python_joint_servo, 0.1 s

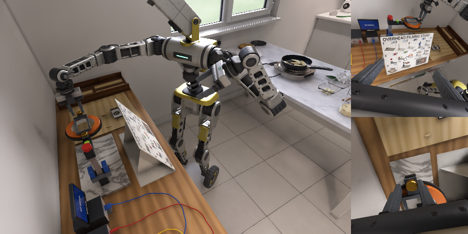R joints 93 30 -91 39 -89 93 124, 601 -326 264, -1 1 -100, -90 43 1, 35. L joints 23 62 25 131 -67 92 -2, 327 238 446, 40 -70 -59, -84 -54 8, 110. Torso joints 475. Base. Camera 905 577 849, -60 -49 -64, -60 80 -5
right.servo_j([1.617, 0.527, -1.582, 0.688, -1.547, 1.621, 2.173])
right.gripper.move(0.035)
left.servo_j([0.401, 1.074, 0.443, 2.285, -1.161, 1.602, -0.039])
left.gripper.move(0.110)
torso.move(0.475)
base.move(0.000, 0.000, 0.000)

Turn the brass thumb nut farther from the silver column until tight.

right.servo_j([1.612, 0.478, -1.584, 0.577, -1.554, 1.611, 2.116])
right.gripper.move(0.034)
left.servo_j([0.407, 1.079, 0.430, 2.283, -1.164, 1.596, -0.040])
